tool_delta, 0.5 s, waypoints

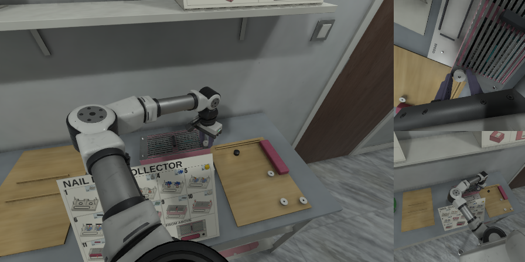R 41 563 512, 0 100 -1, -76 1 65, 33. Base. Camera 673, 0 70 72, 100 0 0

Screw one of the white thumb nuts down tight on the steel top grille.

R500500500500500369500 B500500500
